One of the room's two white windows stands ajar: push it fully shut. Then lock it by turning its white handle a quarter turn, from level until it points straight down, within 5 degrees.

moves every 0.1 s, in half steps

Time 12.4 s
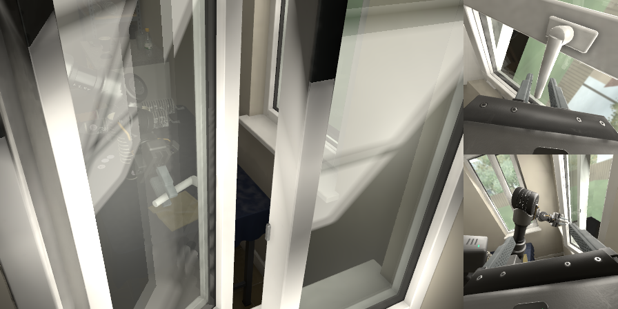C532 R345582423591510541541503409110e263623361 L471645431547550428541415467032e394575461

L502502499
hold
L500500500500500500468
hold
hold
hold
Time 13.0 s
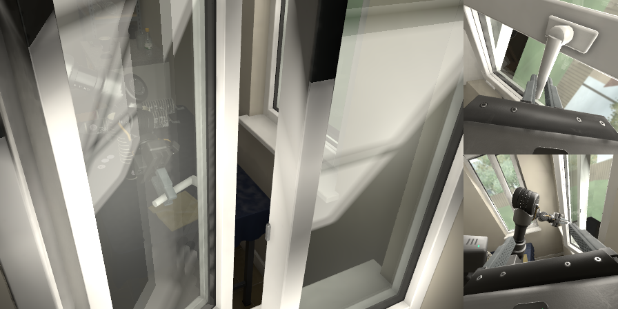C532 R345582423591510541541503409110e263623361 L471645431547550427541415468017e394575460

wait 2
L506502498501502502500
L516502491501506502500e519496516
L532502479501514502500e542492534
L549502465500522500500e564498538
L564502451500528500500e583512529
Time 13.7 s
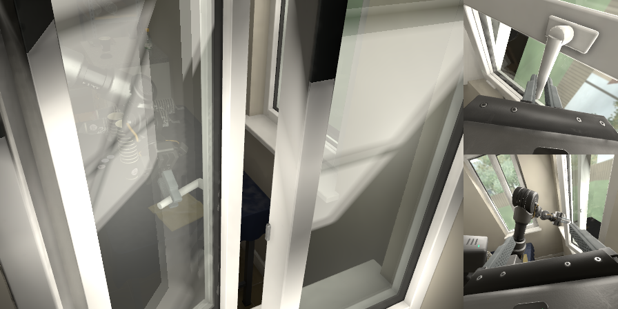C532 R344581423591510541541502409110e263623361 L475645428541551424539415464017e401574465

L568502441500532500500
L566502438500532500500
R503500498 L559502438500530500500e586530524
L547502446499526498500e574526530
L534502458499518498500e556522523
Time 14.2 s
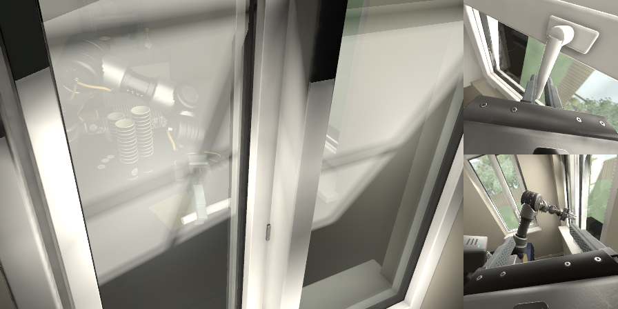C532 R345581423591510541541503409110e263623361 L489645414520551416528415455017e423581471

L523502471499512498500
L516502481500508500500
L512502486500506500500
L509502491
L507502493500502500500
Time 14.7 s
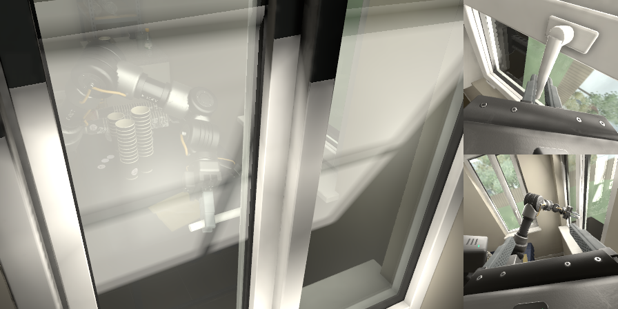C532 R345582423591510541541503409110e263623361 L493645409513551415525415453017e429585472

L507502493500502500500
L507502493500502500500
L509502491500504500500
L509502491
L509502491499504498500
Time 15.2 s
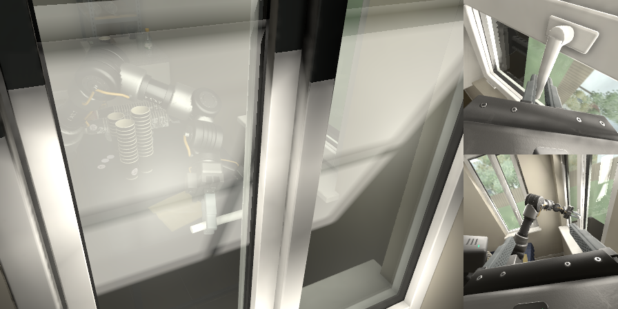C532 R344581423591510541541502409110e263623361 L494645407511551415524415453017e431586472

L510502490
hold
hold
L510508490503502490500
L511514492509502481500
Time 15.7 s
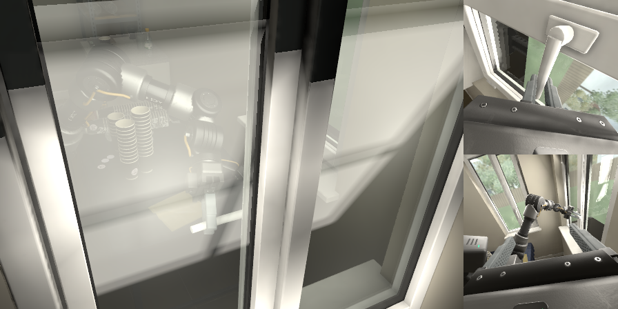C532 R344581424591510541541502409110e263623361 L494645407511550414522415453017e432587472

L513528493517502465500
L515544494528502453500
L520554498534502441500
L527556500538500436500
L535556504538500433500
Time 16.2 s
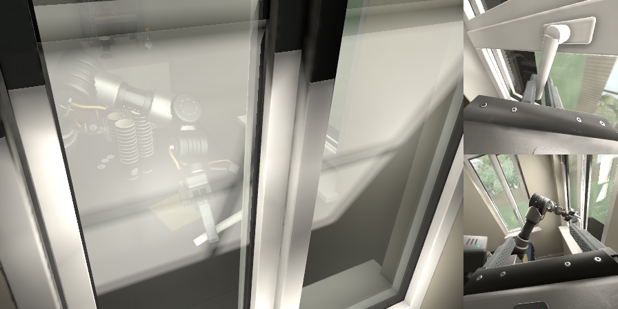C532 R344581424591510541541502409110e263623361 L496652408533557425490423437018e421587459

L539554506538500433500
L547550510540502432500
L551546512538502433500e457550423
L555540515540500432500e462558427
L559532517538500433500
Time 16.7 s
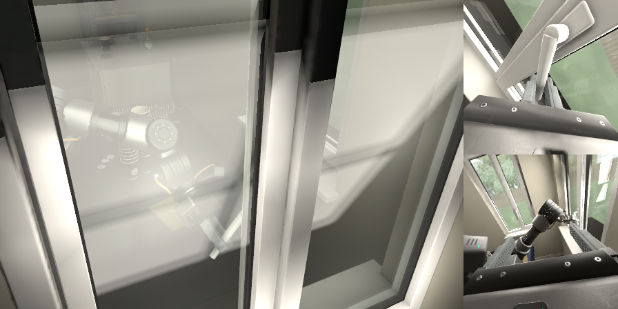C532 R343581423591510541541502409110e263623361 L503661412562550439458456421018e410596441

L563524519539500435500
L563518519538500436500
L559510517533500444500
L551504512528500453500
L543500508521500465500
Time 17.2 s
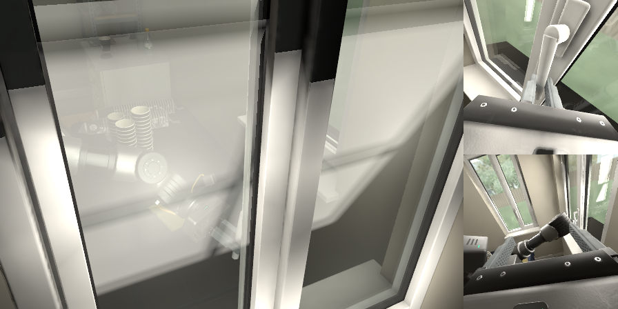C532 R344581423591510541541502409110e263623361 L512664416580532449448495415018e404612428

L536498506517500473500
L530498503513500481500
L526498501511500485500
L524498500511500487500
L524496500511500487500e505512496
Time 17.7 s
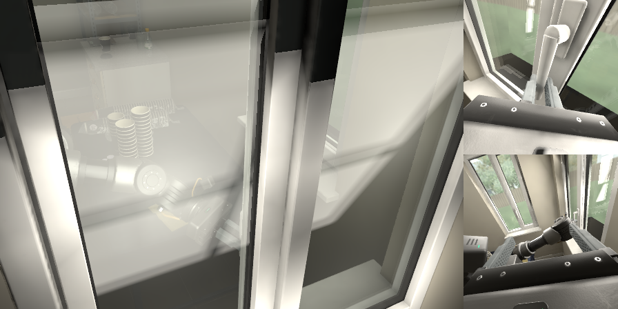C532 R344581423591510541541502409110e263623361 L515664418583525451448506415018e404618425

L524496500511500487500
L526496501509500486500
L528496502511500485500
L530496503511498485500
L530496503511498487500
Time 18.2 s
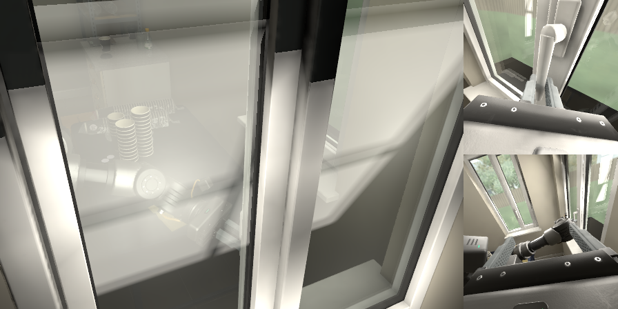C532 R343581423591509541541502409110e263623361 L515663418584522451448511416019e404620424

hold
hold
R513502501 L530496503
hold
L521498502505498494510
L507498503502500499507
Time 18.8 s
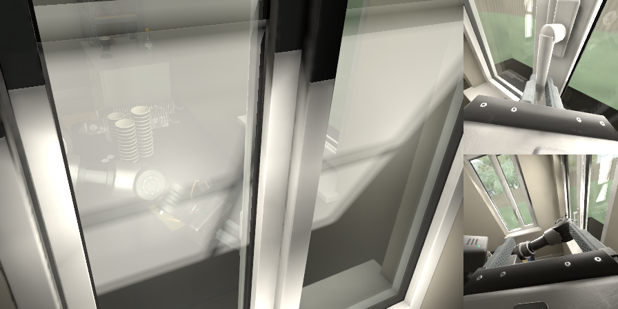C532 R343581423591509541541502409110e263623361 L515663418584521451448512416025e404620424

L496506501500500503509
L486502501498500501500
hold
R494498502
R498498501
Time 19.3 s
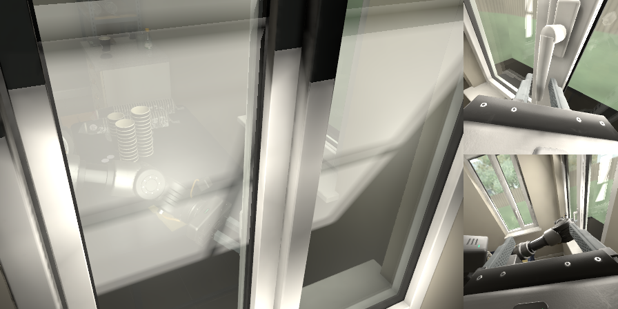C532 R344582423591510541541503409110e263623361 L514663418584521450448511416034e403620423

hold
R504500499 L497500507500500500504
L479494515
R498500501 L453486527500500500525
L428480540e464458509
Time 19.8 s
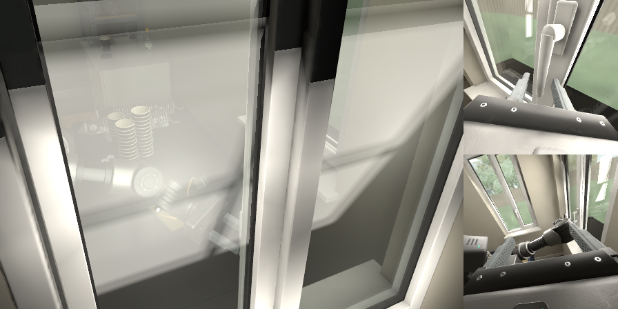C532 R345582423590510541541503409110e263623361 L511663420584521450448511416052e400618423

L411474552500500500538e461440518
L405474556e466426532
L416478548500500500533e477428539
L439484535
L465492520
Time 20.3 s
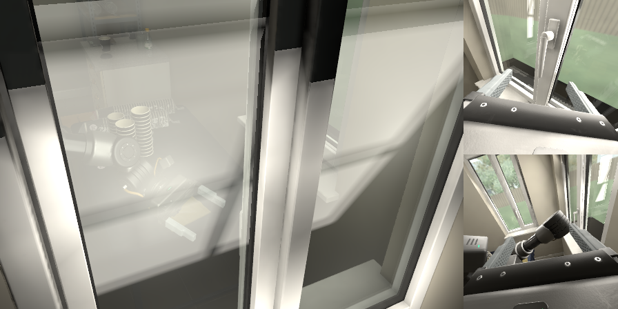C532 R345582423591510541541503409110e263623361 L491657432585521451448511415110e392604429

L484498509
hold
hold
hold
hold
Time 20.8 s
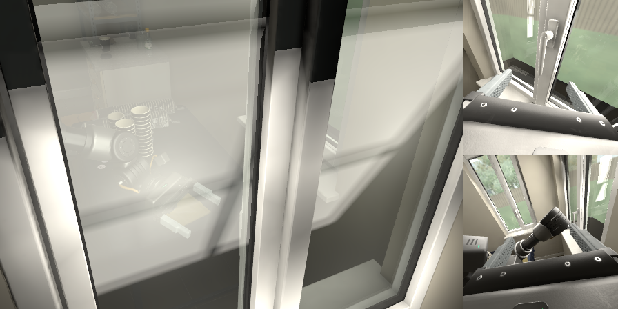C532 R345582423591510541541503409110e263623361 L489657433584521451448511415110e393601432

hold
hold
hold
hold
hold
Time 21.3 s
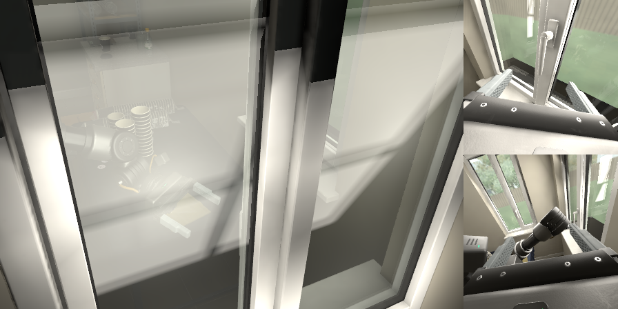C532 R345582423591510541541503409110e263623361 L489657433584521451448511416110e393600432

hold
hold
hold
hold
hold
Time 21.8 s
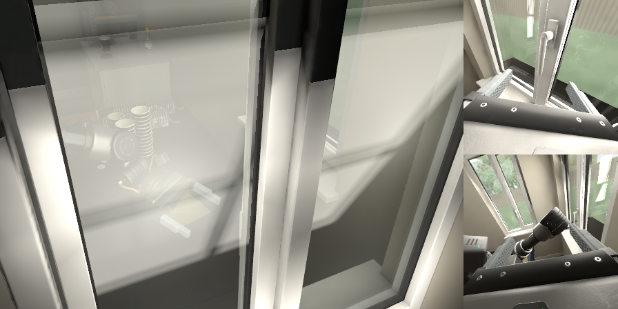C532 R345582423591510541541503409110e263623361 L489657433584521451448511415110e393600432

done
